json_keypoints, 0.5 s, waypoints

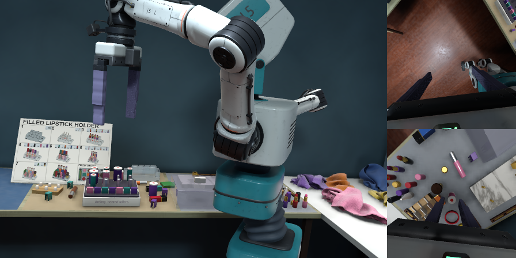R 146 -612 871, 0 0 -100, 97 -22 0, 45. L 306 398 1242, 0 0 -100, 0 -100 0, 128. Base. Camera -162 1159 1390, 33 -93 -18, -93 -35 9
{"right": {"points": [145.5, -612.5, 990.8, 114.2, -604.9, 870.7, 178.0, -619.5, 871.0]}, "left": {"points": [305.7, 397.9, 1361.6, 306.1, 323.8, 1241.6, 305.8, 471.8, 1241.5]}, "base": [0.0, 0.0, 0.000]}

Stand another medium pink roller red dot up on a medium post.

{"right": {"points": [148.2, -614.2, 955.3, 132.9, -611.3, 835.4, 161.6, -617.7, 835.2]}, "left": {"points": [305.9, 397.8, 1361.6, 306.3, 323.7, 1241.6, 306.0, 471.7, 1241.5]}}
